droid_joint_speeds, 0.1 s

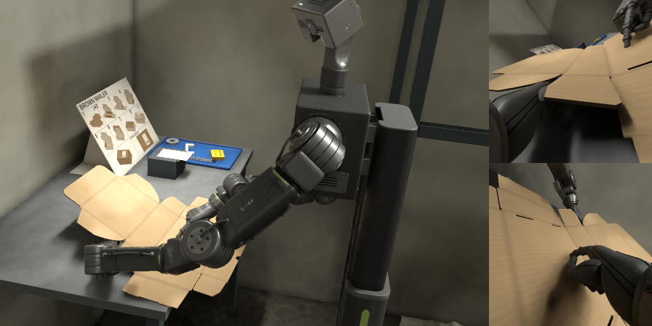R joints -12 14 -27 118 6 -51 -1, 393 -48 863, 19 10 -98, 84 51 21, 0, tips 28 65 79, 25 94 101, 4 34 54, -8 31 50, -19 32 45. L joints 40 20 -40 44 104 -59 -83, 571 108 844, 1 -39 -92, -37 85 -37, 24, tips 45 -88 63, 22 -121 80, 3 -129 86, -15 -122 82, -33 -104 71. Torso joints 829. Base. Camera 82 1271 1699, 12 -91 -39, -98 -16 7

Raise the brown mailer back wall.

[0.00, 0.01, 0.00, -0.01, 0.01, 0.02, 0.00, 1.00, 0.000, 0.000, 0.000, 0.000, 0.000, 0.000, 0.000, 0.000, 0.000, 0.000, 0.000, 0.000, 0.000, 0.000, 0.000, -0.01, 0.01, 0.00, 0.02, 0.00, 0.00, 0.01, 0.69, 0.000, 0.000, 0.000, 0.000, -0.008, -0.022, 0.000, 0.000, 0.000, 0.000, 0.000, 0.000, 0.000, 0.000, 0.000, -0.001, 0.000, 0.000, 0.00]
